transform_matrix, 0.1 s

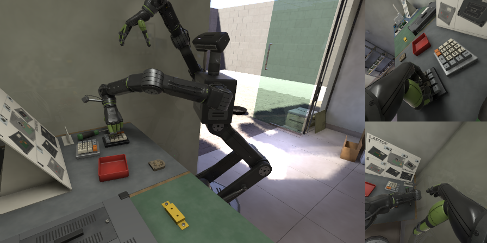R 426 113 449, 0 0 -100, 100 0 0, 96, tips 15 -12 123, 21 106 124, 4 106 125, -13 107 122, -28 104 102. L 548 196 30, -1 1 -100, 36 -93 -1, 5, tips 18 -32 106, 18 -59 108, 7 -43 72, -10 -40 64, -21 -39 58. Base. Camera 331 1082 456, -13 -92 -37, -99 12 4
right matrix: 0.000 1.000 -0.001 0.426 1.000 0.000 -0.002 0.113 -0.002 -0.001 -1.000 0.449; gripper: 0.096; thumb: 0.015 -0.012 0.123; index: 0.021 0.106 0.124; middle: 0.004 0.106 0.125; ring: -0.013 0.107 0.122; little: -0.028 0.104 0.102
left matrix: 0.934 0.357 -0.010 0.548 0.357 -0.934 0.006 0.196 -0.007 -0.009 -1.000 0.030; gripper: 0.005; thumb: 0.018 -0.032 0.106; index: 0.018 -0.059 0.108; middle: 0.007 -0.043 0.072; ring: -0.010 -0.040 0.064; little: -0.021 -0.039 0.058
base: 0.000 0.000 0.000

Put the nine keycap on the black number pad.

right matrix: 0.000 1.000 0.000 0.425 1.000 0.000 -0.003 0.113 -0.003 0.000 -1.000 0.449
left matrix: 0.934 0.356 -0.010 0.548 0.357 -0.934 0.006 0.196 -0.007 -0.009 -1.000 0.030; gripper: 0.004; thumb: 0.018 -0.031 0.106
